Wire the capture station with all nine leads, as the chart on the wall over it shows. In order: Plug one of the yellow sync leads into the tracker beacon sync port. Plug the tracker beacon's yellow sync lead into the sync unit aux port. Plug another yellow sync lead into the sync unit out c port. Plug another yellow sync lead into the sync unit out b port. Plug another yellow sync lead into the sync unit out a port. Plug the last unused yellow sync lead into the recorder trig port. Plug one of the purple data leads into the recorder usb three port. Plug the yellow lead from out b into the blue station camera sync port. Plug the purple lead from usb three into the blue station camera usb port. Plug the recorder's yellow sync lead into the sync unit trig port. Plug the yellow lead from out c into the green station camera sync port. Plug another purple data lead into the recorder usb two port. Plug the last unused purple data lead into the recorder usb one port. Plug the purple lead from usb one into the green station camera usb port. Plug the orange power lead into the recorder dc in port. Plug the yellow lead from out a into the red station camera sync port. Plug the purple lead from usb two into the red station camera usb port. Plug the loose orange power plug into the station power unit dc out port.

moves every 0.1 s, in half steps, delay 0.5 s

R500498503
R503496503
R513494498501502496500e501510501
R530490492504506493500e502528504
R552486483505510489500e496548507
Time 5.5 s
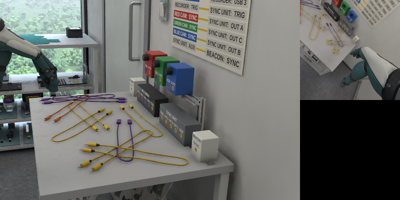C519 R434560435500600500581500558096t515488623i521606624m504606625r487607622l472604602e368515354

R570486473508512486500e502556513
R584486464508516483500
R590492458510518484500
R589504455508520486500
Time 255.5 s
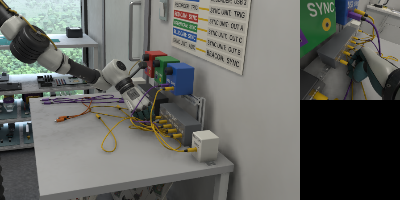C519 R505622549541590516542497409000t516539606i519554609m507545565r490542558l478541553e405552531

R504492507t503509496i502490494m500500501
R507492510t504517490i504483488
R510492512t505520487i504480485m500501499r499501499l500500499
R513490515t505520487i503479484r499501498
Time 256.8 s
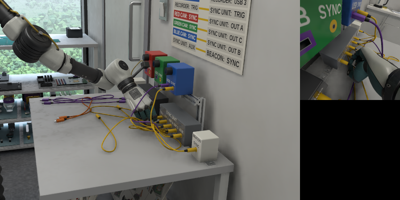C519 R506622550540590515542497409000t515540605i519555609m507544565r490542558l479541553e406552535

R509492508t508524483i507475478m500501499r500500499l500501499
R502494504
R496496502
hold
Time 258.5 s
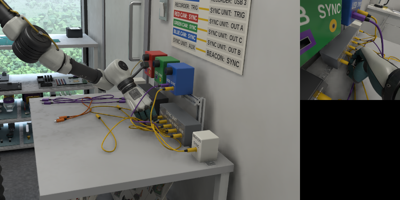C519 R507622550541590516543497410000t517536606i518558607m506544571r490540562l478539558e406552534

R480476495
R466466489
R454460487
R449460484
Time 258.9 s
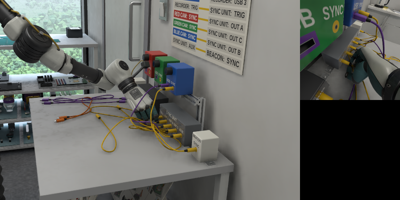C519 R507622550541590516543497410006t517532606i518563608m506543574r490540564l478539559e406552534

R457470490
R476482496
R492492500499500501500
hold
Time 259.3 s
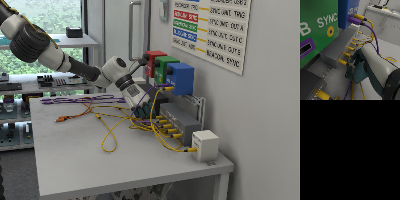C519 R504618549541590516543497410004t518533607i518562608m506543574r490540566l479539559e406550526

hold
hold
hold
R495486509496492499500t500499500i500501500
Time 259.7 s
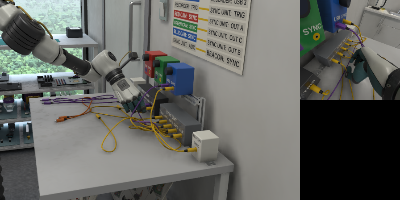C519 R496613547541590516543497410004t518533607i518562608m506543574r490540566l479539559e407541514

R491474519490484499500
R482470533487472502500
R471476545487462507500
R465486557489450514500
R463494565491442519500
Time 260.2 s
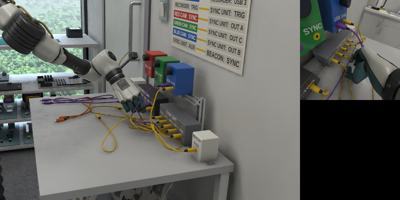C519 R496613547541590516543496410004t518533607i518562608m506543574r490540566l479539559e407540514

R469500567491438519500
R473504563491438519500
R476506560490438516500
R475508559489436514500
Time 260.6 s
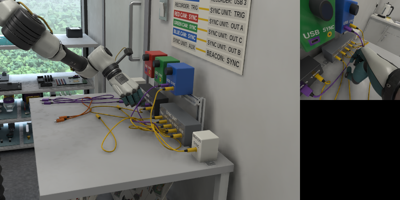C519 R492608554535592516561491421006t518532607i518563608m506543574r490540566l479539559e409534510

R474512556492436512500
R472514553492436509500
R471516550493436504500
R470518549496436502500
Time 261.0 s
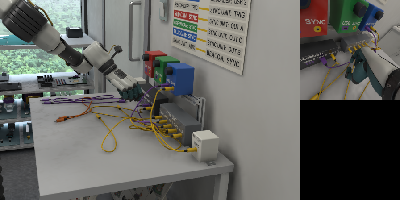C519 R485609567515597520589496454006t518532607i518563608m506543574r490540566l479539559e411530509

R473518540499446499500
R477516530500458497500
R482512522500470497500
R488508516500478497500
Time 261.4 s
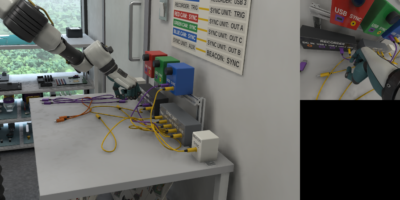C519 R480612577499599517600501496006t518532607i518563608m506543574r490540566l479539559e410533510

R493502507500488497500
hold
hold
R499496501
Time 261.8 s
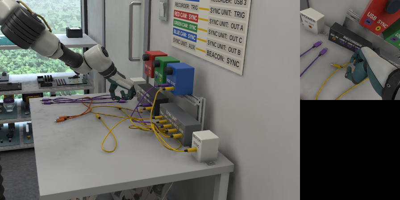C519 R475616585494599514595501531006t518532607i518563608m506543574r490540566l479539559e408538511

hold
R497492503500498500500
R499482504497492500500
R499484504497490500500
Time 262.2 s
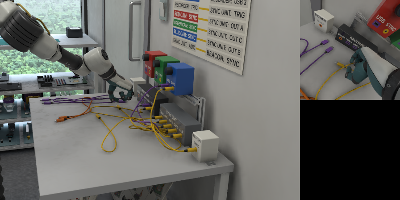C519 R474617586495599514593500538006t518532607i518563608m506543574r490540566l479539559e407539511

R497496503
R496508502
hold
hold
hold
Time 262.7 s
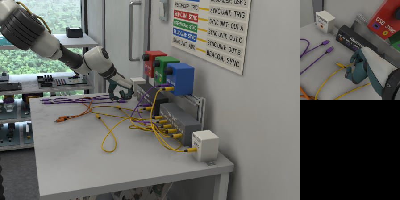C519 R474615586494599513591500541006t518532607i518563608m506543574r490540566l479539559e409536511

R494510486507500490500
R489524473511500483500
R487532473510500487500
R493524490506500494500
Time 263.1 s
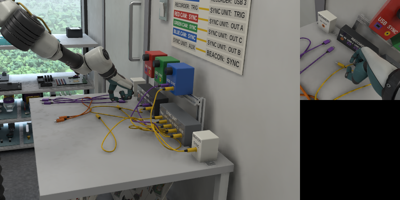C519 R474617586494599513591500542006t518532607i518563608m506543574r490540566l479539559e408538511

R497516503
R497510506
R500504508
R502500510
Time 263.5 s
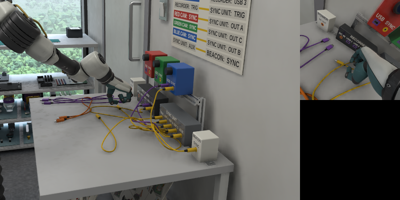C519 R473621583501598517590492542006t518532607i518563608m506543574r490540566l479539559e403541508

R500500511499500501500
R500498514499500504500
R502498516497500506500
R502500513495500509500
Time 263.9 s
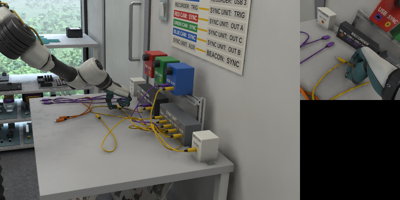C519 R473624584502598519590491542006t518532607i518563608m506543574r490540566l479539559e401544510

R500500508495500509500
R499502501495500509500
R497504500497500506500
R497506500
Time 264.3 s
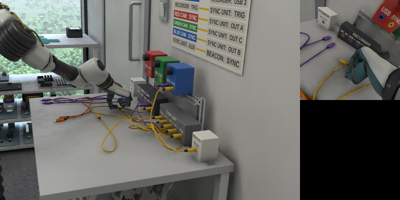C519 R473624586499598518591493542006t518532607i518563608m506543574r490540566l479539559e401546512

R497504500
R499504501
hold
hold
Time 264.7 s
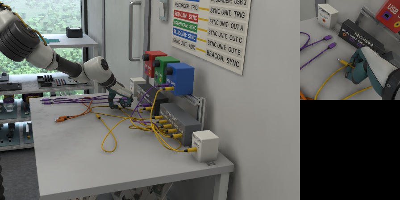C519 R473626586494599515591500542006t518532607i518563608m506543574r490540566l479539559e402547515

hold
R497496500t500505500i501495500
hold
Ri501495500
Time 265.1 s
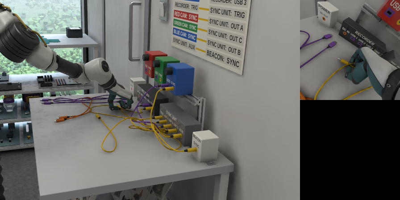C519 R473627586494599515591500542006t518532607i518562608m506543574r490540566l479539559e402548516

Ri500495500
Ri500495500
Rt500501499i500494499
Rt500497500i501494499
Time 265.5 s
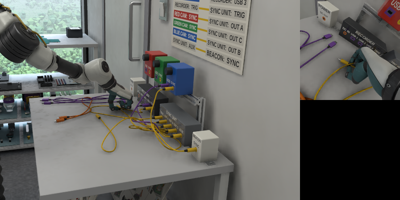C519 R473627586494599515591500542002t518534607i518560608m506543574r490540566l479539559e402548516

Ri501494498
Ri501495498
Rt500505498i501497497m500500499
Rt500510496i501494496m500500497r500500497l501500498
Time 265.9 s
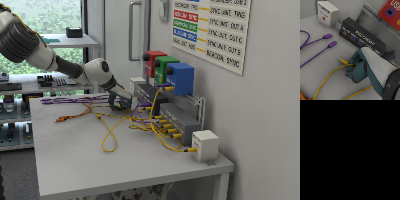C519 R473627586494599515591500542000t518536607i519554609m506543574r490540566l479539559e402548515

Rt501507497i501496497
Rt500506498m500500497r500500497l501500497
Ri501495497m500500497r500500497
Rt500506497m500500497l501500498
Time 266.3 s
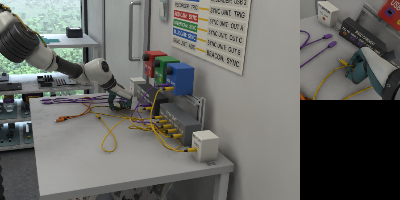C519 R473627586494599515591500542000t518533607i519551608m506543574r490540566l479539559e402548515

R499494501i501494496m500500497r500500497l500500498
R497492500m500500497l500500498
R498488496t500507497m500500497r500501497l500500498
R498488490m500500497l500501498
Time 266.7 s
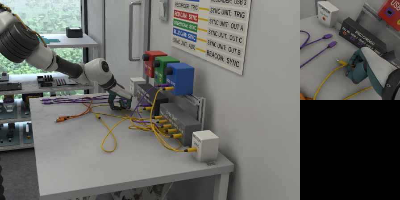C519 R473627586494599515591500542000t518536606i520551608m507543571r490540563l479539556e402548515

R500486483t500505498i500495497m500500497r500501498
R501486476m500501498r500501498l500501499
R506486467l500501499
R512486462m500501499r499501499
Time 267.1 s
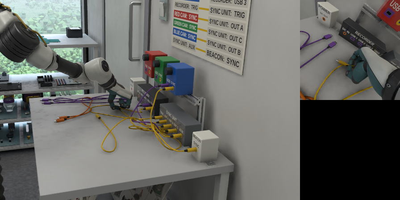C519 R473626586494599515591500542000t518537606i520551608m507543566r490540559l479539554e402547515

R516486457m500501499r499501499l500501499
R517486453
R517484456r500501499
R516482460
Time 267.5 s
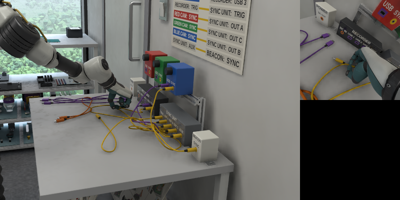C519 R474624581494599515591500542000t518537606i519551607m507544563r490542557l478541552e405541511

R509484479
hold
R497494500
hold
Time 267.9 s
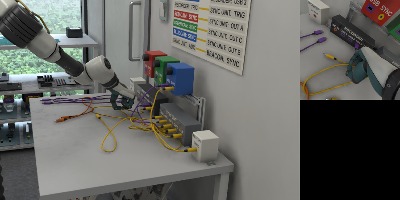C519 R478622572494599515591500542000t518537606i519551607m507545562r490542556l478542551e408533507

hold
R497512500
R497528500
R496530502
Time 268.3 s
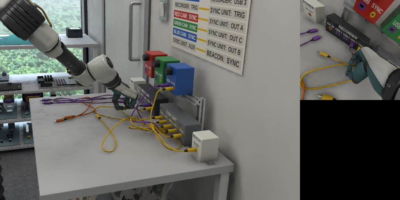C519 R479621569494599515591500542000t518537606i519551607m507545562r490543556l478542551e410529506

R496518502
R496508502
R496504502
hold
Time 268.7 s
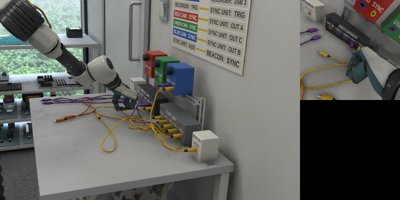C519 R479623569493599515591500542000t518537606i519551607m507545562r490543556l478542551e408533507

hold
hold
hold
Rt500502499i500499499m500500502r500499502l500499501
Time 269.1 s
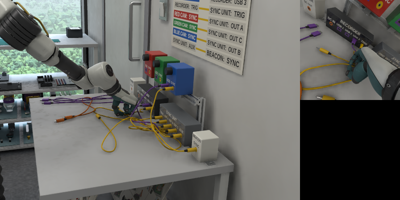C519 R479627569494599515591500542000t518537606i519551607m507545562r490543556l478542551e406537508

Rt499498500i499506500m500499507r500498506l501498506
Rt500495500i499511500m500497508r500497507l501498505
Rt500494500i499511500m500499508r500499507
Rl500500502
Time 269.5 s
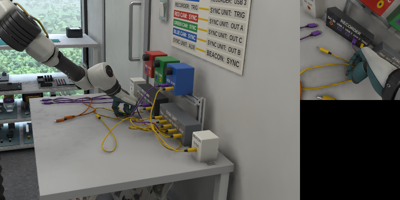C519 R479627569494599515591500542000t518537606i519551607m507545562r490543556l478542551e406538508

Rt500498500i499505500m500501503r500500502
Rr500500502l500500502
hold
Ri500501501l500500502
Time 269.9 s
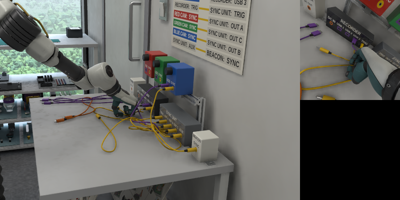C519 R479627569494599515591500542004t518533606i518560607m507543571r490540563l479539556e406538508

R499494501t500501500i500500501
R499482501l501500501
R499468501i500499500
R497460500
